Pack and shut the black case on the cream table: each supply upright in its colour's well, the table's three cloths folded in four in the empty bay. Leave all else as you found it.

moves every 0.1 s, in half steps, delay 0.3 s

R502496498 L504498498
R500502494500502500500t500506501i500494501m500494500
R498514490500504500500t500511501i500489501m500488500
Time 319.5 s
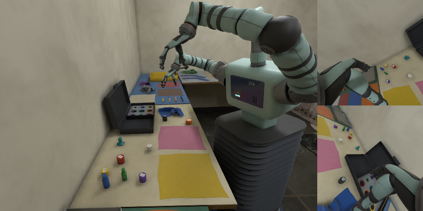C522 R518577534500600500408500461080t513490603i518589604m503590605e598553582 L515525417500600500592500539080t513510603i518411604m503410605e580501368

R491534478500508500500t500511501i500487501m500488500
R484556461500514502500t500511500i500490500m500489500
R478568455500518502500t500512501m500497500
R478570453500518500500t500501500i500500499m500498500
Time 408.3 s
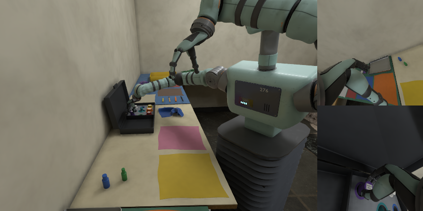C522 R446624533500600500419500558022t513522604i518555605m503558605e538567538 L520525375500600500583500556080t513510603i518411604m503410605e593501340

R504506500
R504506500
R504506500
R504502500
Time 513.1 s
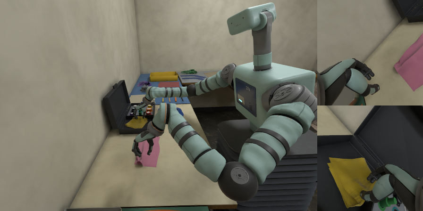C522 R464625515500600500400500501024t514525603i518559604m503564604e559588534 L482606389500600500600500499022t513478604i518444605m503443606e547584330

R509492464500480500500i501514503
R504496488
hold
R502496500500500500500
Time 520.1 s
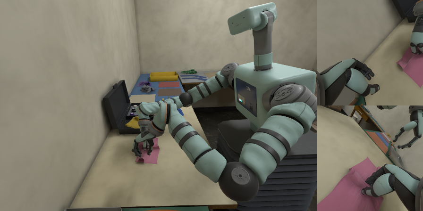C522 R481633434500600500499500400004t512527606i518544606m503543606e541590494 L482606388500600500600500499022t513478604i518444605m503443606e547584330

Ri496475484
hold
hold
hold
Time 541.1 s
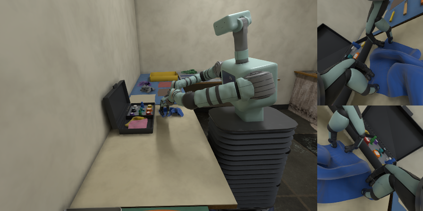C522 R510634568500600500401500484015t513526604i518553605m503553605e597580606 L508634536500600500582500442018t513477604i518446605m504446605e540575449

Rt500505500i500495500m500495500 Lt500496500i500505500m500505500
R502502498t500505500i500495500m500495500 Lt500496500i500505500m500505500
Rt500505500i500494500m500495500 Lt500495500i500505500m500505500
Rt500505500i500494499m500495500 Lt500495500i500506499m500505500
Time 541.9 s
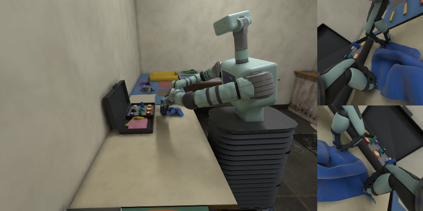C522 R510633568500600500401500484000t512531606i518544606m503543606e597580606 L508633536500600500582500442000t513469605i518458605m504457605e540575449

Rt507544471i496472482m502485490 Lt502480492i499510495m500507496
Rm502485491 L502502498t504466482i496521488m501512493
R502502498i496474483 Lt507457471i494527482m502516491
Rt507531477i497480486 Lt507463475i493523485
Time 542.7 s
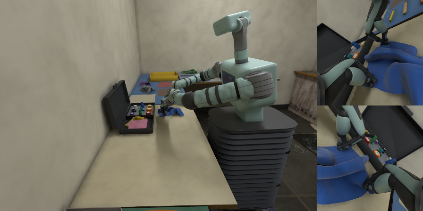C522 R510634568500600500401500484000t512545601i517534602m503538604e597580606 L508634536500600500582500442000t511449599i518464603m504468601e540575449

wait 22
R502496498 L502496500t507476483i496520486m501506496
R502490500 L502492500t505490493i498509494m500496500e498488504
R502482500 L502488498t502517504i501489502m498478505e494480504
R504474502 L502482496t502530505i501473503m499471504e494478502
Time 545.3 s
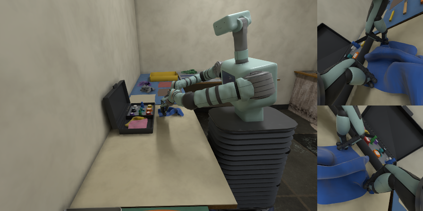C522 R510634568500600500401500484000t512545601i517534602m503538604e597580606 L508634535500600500582500442000t511449599i518465603m504468601e540575449

R504470502500496500500 L502480498t501536506i501476503m499474505e494480504
R502470504500492500500 L502480498i501477504e496480504
R502478506500484500500 L502482498t500535507i502476506m499478508e496480504
R502484508500476500500t505520488i498488493m501493495 L500482500t499534507i503474507e498480506
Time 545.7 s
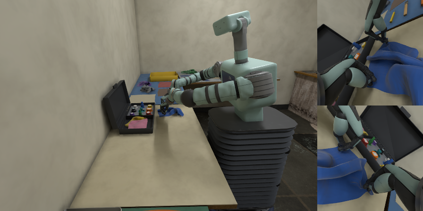C522 R510630568500600500401500483000t512545601i517534602m503539604e597577607 L508632536500600500582500442000t512451597i518461601m504463597e539572449

R502488508500472500500 L500486504i503474508e502488510
R502488508500472502500 L500484506t499533507i504474509m498478510e504492512
R502488508500476502500t504513494i499492495m501495497 L500486506t498533507e504490512
R502490506500480500500t501498502i501503500m501500500 L500488506i505473509e504488512
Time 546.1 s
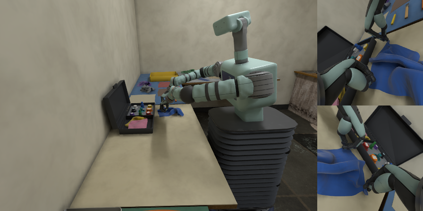C522 R510626570500600500405500469000t511545601i517535602m503539604e597572609 L508629536500600500582500442000t512453595i517463598m504462594e537567450

R502492504500486500500t502505500i500498497m501498499 L500492504t498532507i505472510m497478511e504488512
R502494502500490500500t501498502i501501500m501499500 L500494500t497532507m497477511e502488510
Rt499493503i501504501m500499500 Lt496531506i505476507
Rt498490503i502505502m500501500 L502496498t499513501i500492500m500487503
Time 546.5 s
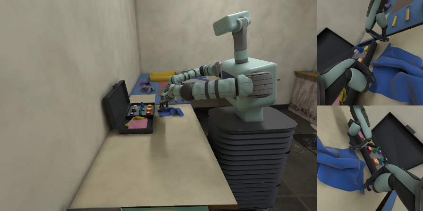C522 R510625572500600500411500454000t511546601i518536602m503541605e597568610 L507627538500600500582500442000t512455595i517464599m504463594e538564452

Li499495500
Lt502501501i498497499
Rm500501501 Li498497499
Rt497491502i501502502 Lt501500501i498497498
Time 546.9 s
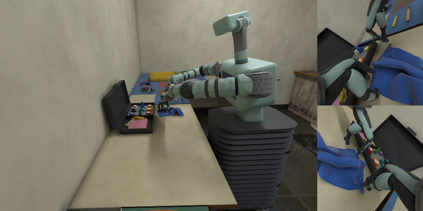C522 R510625572500600500413500451000t512545603i520540603m503541605e597568610 L507626538500600500582500442037t509486602i522436609m502438606e538562453

Ri502502502 Lt501499501m501500499
Ri502502501 Li499498498
Rt496492502 Lt501499501i499500498
Rt496494501i501502500m500501500 Lt501500501
Ri501502501 Lt501500501i499501499
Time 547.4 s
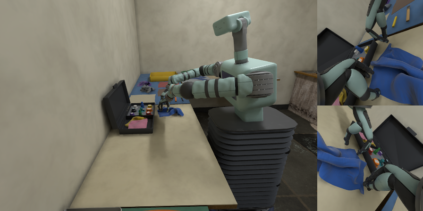C522 R510625572500600500413500451000t512544603i520540604m503541606e597568610 L507626538500600500582500442039t511487603i519435608m502435606e538562453

Lt501500501
Rt496495501m499500500
Ri501501500
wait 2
Rm501501500
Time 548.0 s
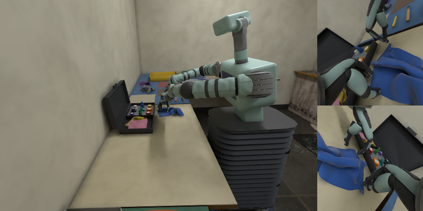C522 R510625572500600500413500451000t512544602i521540605m503541605e597568610 L507626538500600500582500442038t512486604i518435606m503435605e538562453

hold
Ri500500501
Rt496496501i500499500
hold
Rt496494502i499501500m500501501
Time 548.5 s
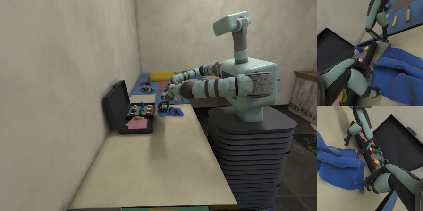C522 R510625572500600500413500451000t512543602i522541604m503541605e597568610 L507626538500600500582500442038t512486605i518435606m503435605e538562453

Rt496496501i499500500m500500501
hold
hold
Rt496496501i500500499
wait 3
Rt496497500m499501500
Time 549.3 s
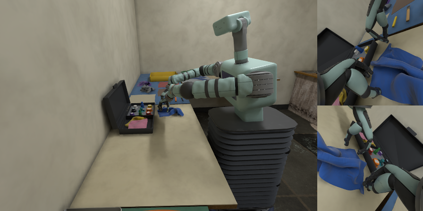C522 R510625572500600500413500451000t512543602i521540604m503540605e597568610 L507626538500600500582500442038t512486605i518435606m503435605e538562453

hold
Rt497497501i500499500 Lt500502500i500499500m500499500
Rt497492502i501503501m500505501 L502498498500498500500t500503500i500497500m500497500
R504494498500502500500t497479504i501514503m499516503 L502498498502492500500
R504492500500506500500t497470503i501525502m499522502 L504500498504482500500
R504490502500510500500t498472501i499522500m500522500 L504504498506474498500
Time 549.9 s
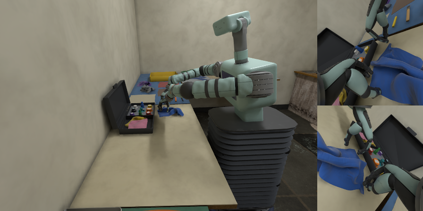C522 R510625572500600500413500451000t512543602i522540604m502540605e597568610 L507626538500600500582500442039t512487605i518435606m503434605e538562453

R506490502500510500500t500483499i498515499m501515499 L504506498506470496500
R506490500500510500500t501493499i498507499 L504506498506468498500
R506490502500510500500t502498500i498503500m501503499 L504506498506468498500
R504490502500510500500i498501500 L504506498506470498500
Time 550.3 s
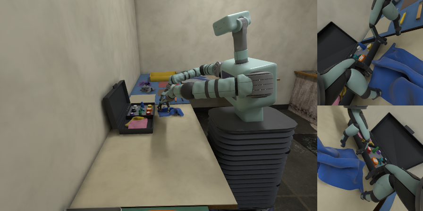C522 R510624573500600500411500455030t509518605i523561606m501560607e598567610 L507627538501600503588500453044t512489605i518432606m503432605e539563454

R504492502502510500500t502500500 L504508498506472498500
R504492500502510500500i499500500 L504512498504474500500
R504492500500506500500i499500500 L504512498502482500500
R504494500500504500500 L504506498502490500500
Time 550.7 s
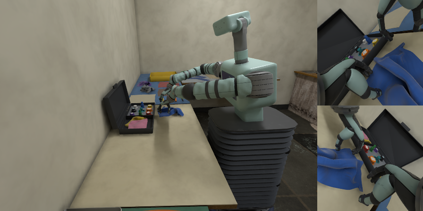C522 R511622574500600499408500462045t510511604i520568605m503568605e599565611 L508630539502600508597500475044t512489605i518432606m503432605e541566457

Rt501500500m501500500 L502500496502494500500
hold
hold
hold
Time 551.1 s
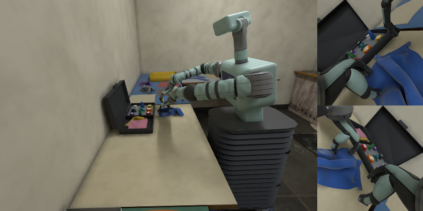C522 R511622574500600500406500467044t512511604i518568605m503568605e599564611 L508633539501599511599500490044t512489605i518432606m503432605e544568460

hold
L502498498
hold
L504500498
hold
L502498498
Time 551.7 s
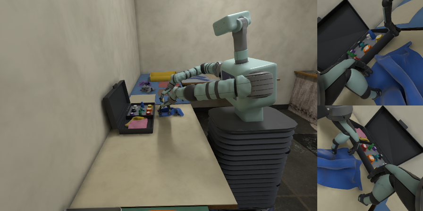C522 R511622574500600500406500467044t512511604i518568605m504568605e599564611 L508633539501599511600500490044t512489605i518432606m503432605e544568460

L502498498
L502500498
hold
Lm501500501
L502500498
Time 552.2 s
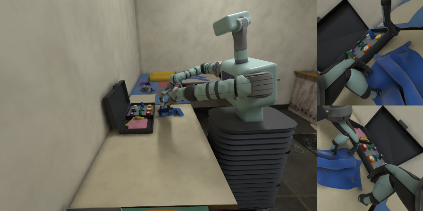C522 R511622574500600500406500467044t512511604i518568605m504568605e599564611 L508633539501599511600500490044t512489605i518432606m503432605e544569460

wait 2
Lt501495500i500504500m500504501
L502502498i500505500
Lt500495500i500505500m500505500
Lt500495500i500506500m500505500
L502500496i500506500m500505500
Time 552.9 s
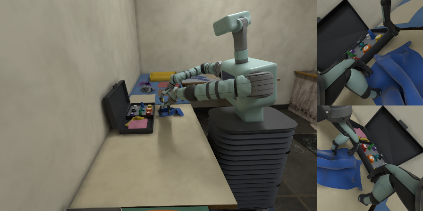C522 R511622574500600500406500467044t512511604i518568605m504568605e599564611 L508633539501599511600501490040t513487605i518434606m504434605e544569460

L502500496t500496500i500506500
Lt500495500i500507500m500504501
Lt500495500i500507500m500504501
Lt500495500i500507500m500504501
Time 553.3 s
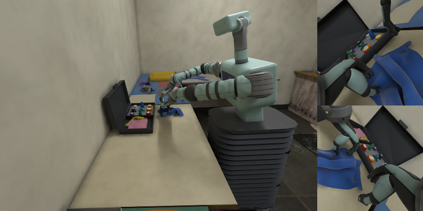C522 R511622574500600500406500467044t512511604i518568605m504568605e599564611 L508633539501599511600500490030t513483605i518440606m504439605e544569460

Lt500495499i500507499m500504500
Lt500495499i500507499m500504500
Lt500495500i500506500m500504501
L504500498500500500500i500505500m500504501
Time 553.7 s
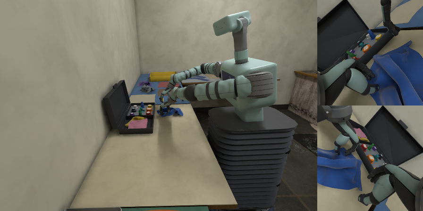C522 R511622574500600500406500467044t512511604i518568605m504568605e599564611 L508633539501599511600500490017t513477605i518449606m504445605e544569460

Lt500497501i500505500m500503501
Lt500495500i500506499m499504501
Lt500494500m499504501
Lt500493499i500505498m500504500
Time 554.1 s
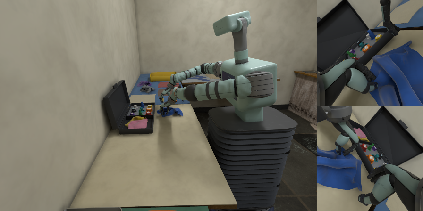C522 R511622574500600500406500467044t512511604i518568605m504568605e599564611 L508633539501599511600500490006t513473605i518456606m504451605e544569460

Lm500505500
Lt500497499i500501500m500505500
Lm500505500
Lt501483494i498509496m501503498
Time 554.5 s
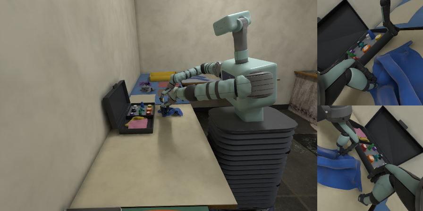C522 R511622574500600500406500467044t512511604i518568605m504568605e599564611 L508633539501599511600500490001t513471606i518460605m503455605e544569461

L502500496t503468485i496519490m501507495
Lt506457473i495527482m501511492
Lt506457473
L500500498
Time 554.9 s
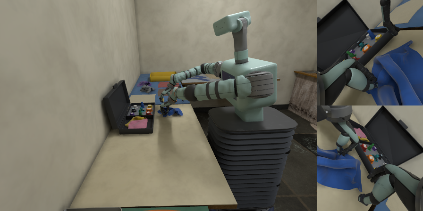C522 R511622574500600500406500467044t512511604i518568605m504568605e599564611 L508633539501599511600500490000t513471605i517461605m504459605e544569461

L500502498
hold
hold
hold
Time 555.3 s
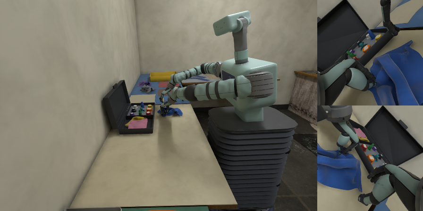C522 R511622574500600500406500467044t512511604i518568605m504568605e599564611 L508633539501599511600500490000t511467604i518463604m504460603e544569460

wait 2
L502492494
L502486492498500500500
L501476484496498500500
L501472474496498500500
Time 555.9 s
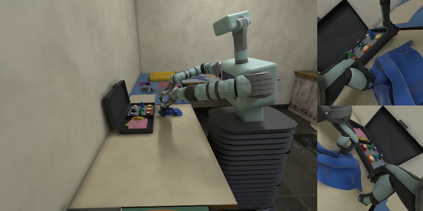C522 R511622574500600500406500467044t512511604i518568605m504568605e599564611 L508633539501599511599500490000t510464603i518464603m503458604e544569461

L502478462496496502500t509464476
L502490454494494500500
L500496452494494500500
L500496452494494500500
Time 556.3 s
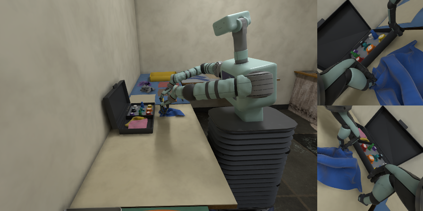C522 R511622574500600500406500467044t512511604i518568605m504568605e599564611 L508629535501600508600500491000t510464603i518464603m503458604e541567457

L500496452494496500500e483490469
L500496452494496500500
L502496456494494500500
L501496464
